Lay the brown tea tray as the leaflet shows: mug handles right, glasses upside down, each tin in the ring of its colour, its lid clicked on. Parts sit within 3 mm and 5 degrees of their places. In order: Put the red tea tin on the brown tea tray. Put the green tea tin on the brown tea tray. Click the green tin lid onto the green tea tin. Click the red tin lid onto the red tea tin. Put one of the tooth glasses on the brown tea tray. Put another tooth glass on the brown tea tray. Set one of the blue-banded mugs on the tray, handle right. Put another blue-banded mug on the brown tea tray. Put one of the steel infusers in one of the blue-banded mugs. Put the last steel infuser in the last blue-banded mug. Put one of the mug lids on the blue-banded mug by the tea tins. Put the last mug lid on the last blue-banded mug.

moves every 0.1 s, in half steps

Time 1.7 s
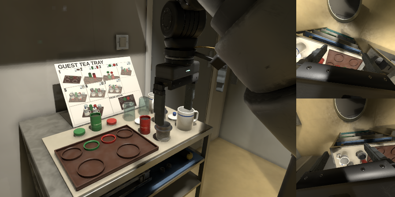C521 R568547401500600500431500427110e610469446 L518552356500600500431500427110e483457309

hold
R500496500 L500496500
R500486500e500486500 L500486500e500486500
R500472500e500472500 L500472500e500472500
R501458499e500458500 L500458500e500458500
R501448499e501452499 L501448499e501452496
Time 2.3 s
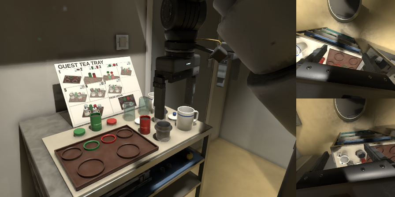C521 R568542402500600500431500427110e610464446 L518547356500600500431500427110e483452309

R500442500e504448499 L501442499e503448494
R500448500e501452499 L500448500e500452497
R500454500e500454500 L500454500e500454500
R500458500e500456500 L500458500e499456501
R500456500e500454500 L500456500e500454500
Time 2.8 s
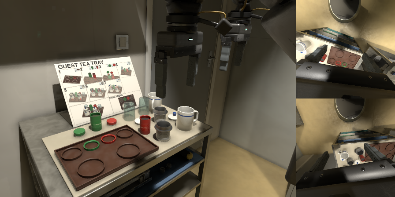C521 R568529401500600500431500427110e611452446 L518534356500600500431500427110e484440308

R500454500e500454500 L500454500e500454500
R500452500e500454500 L501452499e500454500
R500456500e500456500 L501456499e499456501
R500454500e500454500 L500456500e500456500
R500456500e500456500 L499456501e500454500
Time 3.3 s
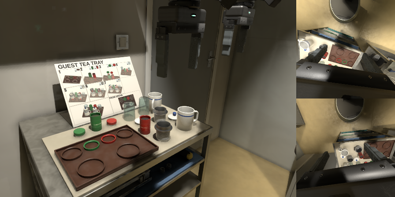C521 R568518402500600500431500427110e611441446 L518523356500600500431500427110e484429308

R500456500e499456501 L500456500e500456500
R501464499e496460501 L501464499e499460504
R501476499e494470503 L501476499e496470507
hold
hold
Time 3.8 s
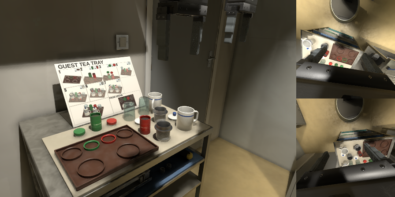C521 R568510401500600500431500427110e610432447 L518515356500600500431500427110e483421309

hold
hold
hold
hold
R500498500 L500498500 B501500505
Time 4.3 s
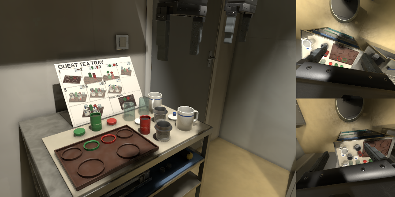C521 R568510401500600500431500427110e610432447 L518515356500600500431500427110e483421309

B503500516
B507500532
R496500499 L496500499 B510500547
R492500497 B512501559
L493502495 B514501569
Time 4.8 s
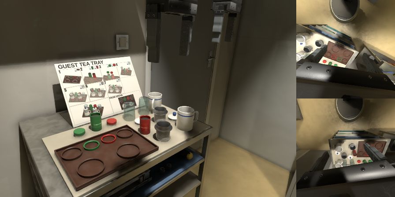C521 R554510399500600500441500419110e590432449 L510515348500600500441500419110e482421297

B515501574
B515501574
B515501573
B514501569
B513501561
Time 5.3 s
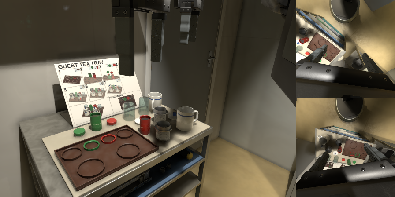C521 R527510387500600500464500407110e549432445 L498515326500600500464500407110e483421270

B510501551
B507500535
L503498503 B504500521
hold
R506500506
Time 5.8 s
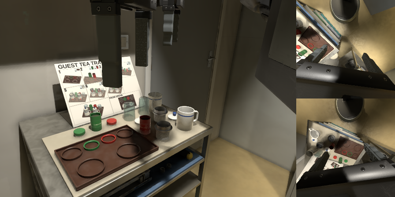C521 R516510379500600500475500403110e531432440 L494515316500600500475500403110e487421258

R504500505
hold
hold
hold
hold
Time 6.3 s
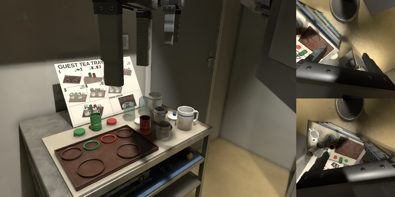C521 R516510380500600500475500403110e532432440 L494515316500600500475500403110e487421258

hold
hold
hold
R500500500500502500500
R498502499500508500500
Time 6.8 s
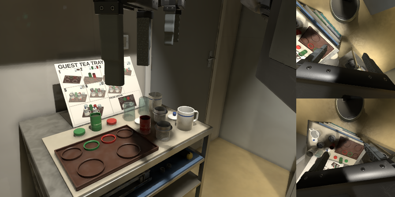C521 R516510380500600500474500403110e532432440 L494515317500600500475500403110e487421258

R496502499500514500500
R494504502498520501500
R494506502498524499500
R492508502498530499500
R490508501498538499500
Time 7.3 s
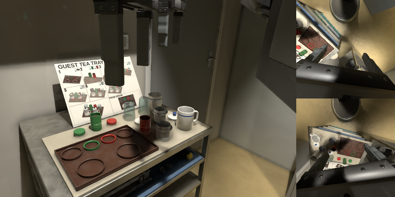C521 R515512381500600499458499409110e531434441 L494515317500600500475500403110e487421258

R488508502498544499500
R486510502498550499500e500508508
R487514504496554499500e503508510
R485514507496560499500
R483516507497564497500
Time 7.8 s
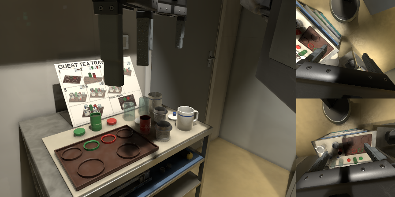C521 R512514381500600496427497432110e531437443 L494515316500600500475500403110e487421258

R481518508496570495500
R480520508496574495500e497518511
R480520508497578497500e500516513
R480522510496582495500e499516511
R481524512496584495500e498522513
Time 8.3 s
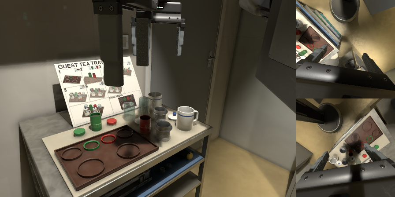C521 R507519383501600492400500495110e530441445 L494515316500600500475500403110e487421258

R478526517498588492500e498522513
R476528518498592492500e500522513
R479530519498594492500e500522513
R479530519498594492500e500522515
R479530521500596492500e498524513
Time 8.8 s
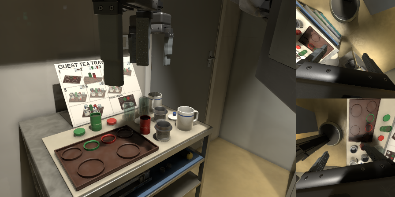C521 R501526388500599490426507567110e529447449 L494515317500600500475500403110e487421258

R480532523500598492500e500524513
R480534525500600492500e500526513
R481536527499602490500e502524514
R482538529499600490500e502524514
R484538530501598491500e502522514
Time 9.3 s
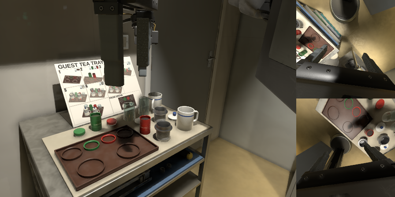C521 R497534394500599489495511599110e529453452 L494515316500600500475500403110e487421258

R487538531501598491500e502524514
R489538531501596491500e502524514
R489538533501594491500e505524515
R491538532502592493500e504522511
R492536534502590493500e506522513
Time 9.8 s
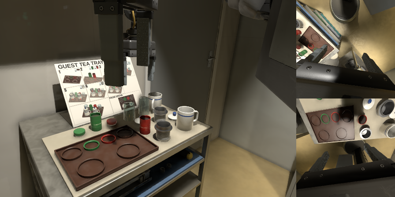C521 R493544401499600490570508571110e530459455 L494515317500600500475500403110e487421258

R494536533502588493500e503522510
R495536533502584493500e502522508
R497536532505582494500e502518508
R497534532505578494500e502520508
R499530532503572495500e504516507
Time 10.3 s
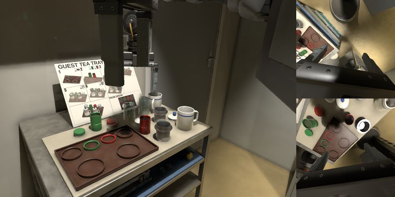C521 R492554410499600494600501498110e531464457 L494515317500600500475500403110e487421258

R501530529503568497500e505516509
R503528529503562497500e504514507
R502524527503558497500e504516507
R501522525503552497500e504512505
R502522520504548499500e501512502
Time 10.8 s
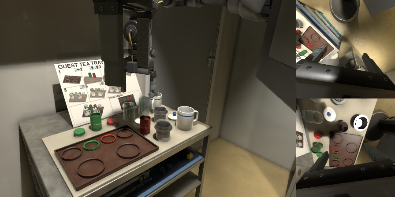C521 R492560417500600497586499448110e532468459 L494515317500600500475500403110e487421258

R501518518504542499500e501508502
R503516518504536499500e504506505
R502512514502528499500
R504510511502522499500
R502508508502516499500
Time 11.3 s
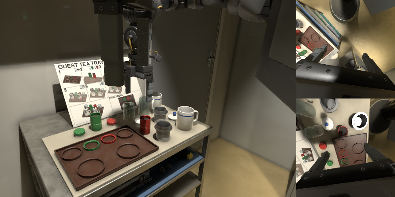C521 R493564421500600500567500426110e532470460 L494515317500600500475500403110e487421258

R502504506500512500500
R501502502
hold
hold
R500500500502500499460 L499500498
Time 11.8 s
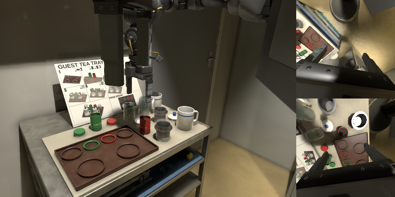C521 R493565422500600499563500422110e533471460 L494515317500600500475500403110e487421258

R502508501502502499500 L496500489
R506516505500504500500 L494500473
R511532509500510500500 L488500447
R517544514500516500500 L481500426
R520554517500520500500 L477500413
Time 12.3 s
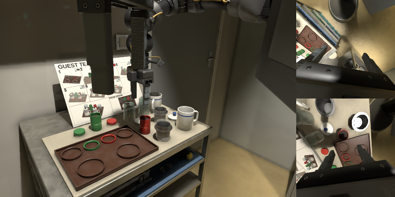C521 R495571424500600500558500418070e534475461 L492515308500600500475500403110e487422249

R520556519501520502500 L476500407e513510406
R520556519502518501500 L479500410e519510411
R520554517502518499500 L480500416e520514416
R515542514500514500500 L484498436
R509528510500508500500 L489500457
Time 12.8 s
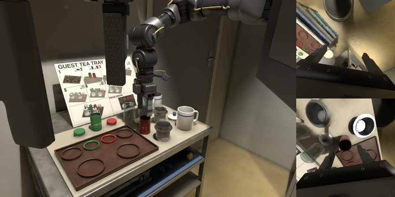C521 R499584428501600501545501410070e536483464 L487515287500600501475501403110e490426227

R504514505500504500500 L494500481
L498500494
hold
hold
hold
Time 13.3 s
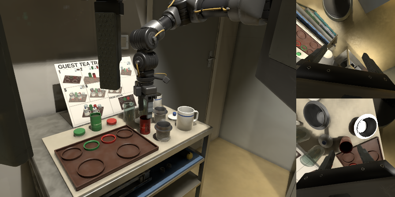C521 R500586429501600501543500410070e537485464 L486515285500600500475500403110e491426225

hold
R502516499
R502534499e494518495
R504544501e494522495
R500540500501500502484e494520495
R500532500
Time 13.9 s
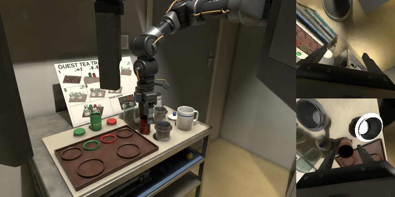C521 R500593429500600501543501410069e535489463 L486515285500600500475500403110e491427225

R500520500
R500510500
hold
hold
R500498500500500500479
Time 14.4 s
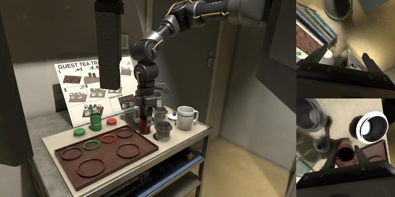C521 R500596429500600501543501410054e535491463 L486515284500600500475500403110e491427225

hold
hold
hold
hold
hold
R500484500
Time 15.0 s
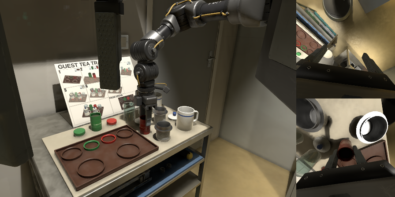C521 R500596429500600501543501410045e535490463 L486515285500600500475500403110e491427225

R499470498
R497460497
R493462496500498500500
R475474487500494500500
R453488475500490500500
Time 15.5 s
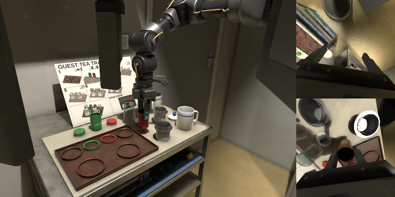C521 R498588428500600501544501410045e535486463 L486515285500600500475500403110e491427225

R430498463499488498500
R413500456500484500500
R408500451500482500500e428496430
R408498451501482502500
R413498454501484502500
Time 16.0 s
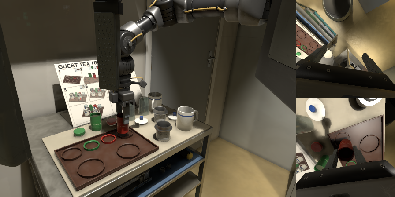C521 R476588416500600501557500418045e519486448 L486515284500600500475500403110e491426225

R420498458501484502500
R440500468500488500500
R458500479500492500500
R483500491
R495498497
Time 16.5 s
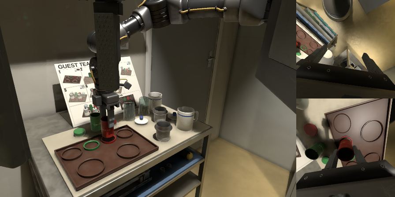C521 R465588410500600501563500422045e510487436 L486515284500600500475500403110e491426225

hold
hold
hold
R502510499
R502520499
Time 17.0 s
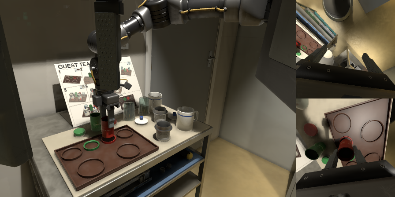C521 R465588410500600501563501422045e510487436 L486515284500600500475500403110e491426225

R502528499
R500524500
R500520500
R500514500
hold
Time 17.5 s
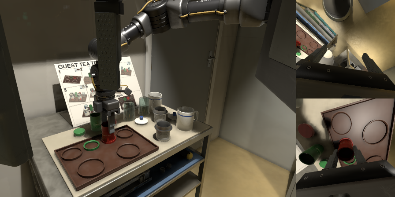C521 R465594410500600501563501422045e510491435 L486515284500600500475500403110e491426225

hold
hold
hold
R500502500500500500512
hold
hold
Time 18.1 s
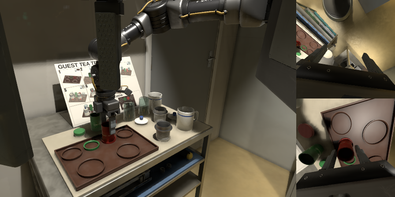C521 R465594410500600501563501422057e510492435 L486515284500600500475500403110e491427225

hold
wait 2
R500490500
R500480500
R500464500
R501452502500498500513e502460508
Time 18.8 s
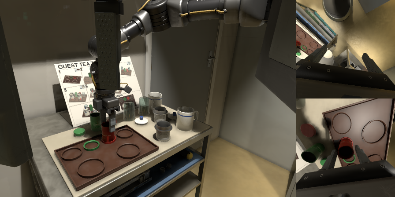C521 R465591410500600501563501422057e510489436 L486515284500600500475500403110e491427225

R497446505500494500500
R493448511500490500500
R487462519500480500500
R479478527499470498500
R473494534499462498500
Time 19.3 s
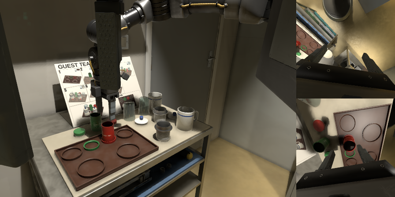C521 R462580414500600501573501431070e510481437 L486515284500600500475500403110e491426225

R469502537500460500500
R472506538500460500500
R472508538500460500500
R471510536500460500500e490516486
R471512536501458502500e491518486
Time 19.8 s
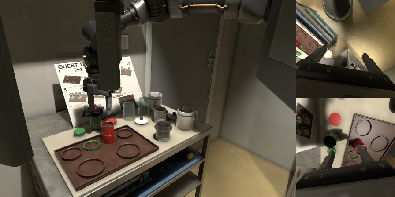C521 R456581422500600501590500457070e508482433 L486515284500600500475500403110e491427225

R472514538501458502500e491524486
R470512539501460502500e490528480
R473516535500462500500e490538474
R475512533500464500500e489536470
R482510524500472500500e488528474
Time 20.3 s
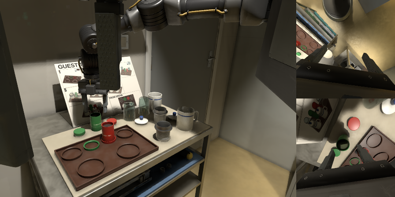C521 R449585431500600500599500490070e506490428 L486515285500600500475500403110e491426225

R486504517501482502500e490518482
Re495510491
hold
R501500502502500499500
hold
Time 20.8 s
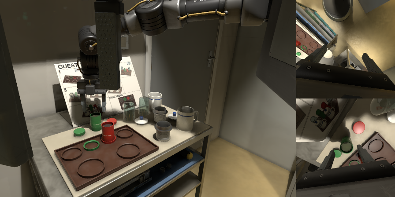C521 R447586434499600500600501501070e504492425 L486515285500600500475500403110e491426225

hold
hold
R502516499
R506532498
R505544496
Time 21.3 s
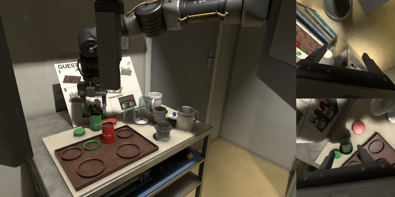C521 R447589434500600501600500501070e504494424 L486515284500600500475500403110e491426225

R499540498500500500484
R499532498
R500520500
R500510500
R500504500
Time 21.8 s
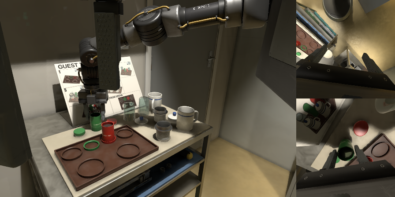C521 R447595433500600501600500501054e504500420 L486515284500600500475500403110e491426225

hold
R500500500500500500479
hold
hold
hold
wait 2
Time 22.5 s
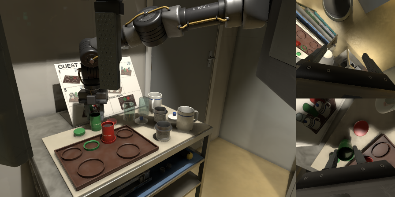C521 R447596434500600501600500501045e504501420 L486515284500600500475500403110e491426225

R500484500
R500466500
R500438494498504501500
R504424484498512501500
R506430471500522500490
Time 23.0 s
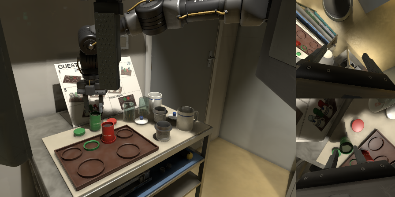C521 R447584432499600500600501496046e505492426 L486515285500600500475500403110e491426225

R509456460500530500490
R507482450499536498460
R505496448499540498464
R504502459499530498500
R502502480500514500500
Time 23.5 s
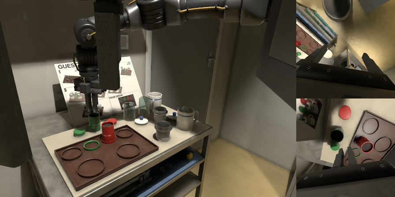C521 R448580421500600501595500469006e505489427 L486515284500600500475500403110e491426225

hold
hold
R501502504498504501540
R498504507496510501540
R496506514492520502540
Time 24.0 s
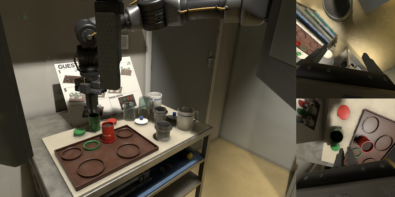C521 R448581422499600499594500465019e506489428 L486515284500600500475500403110e491426225

R495508518490528503540
R495510525489534505540
R496512526490538507529
R494512529488538508500
R494512527488538508500
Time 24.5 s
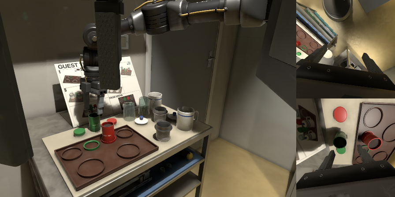C521 R447583428492599491579500438069e509493434 L486515285500600500475500403110e491426225

R493510525490536507500
R493510525492534509500
R493506519494524508500
R497506511495516506500
R499502504
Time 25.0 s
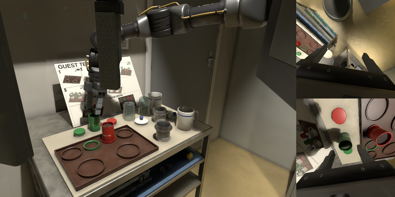C521 R445585433484598488563500422069e514497440 L486515285500600500475500403110e491426225

hold
R500500500500500500500
hold
hold
R501516498
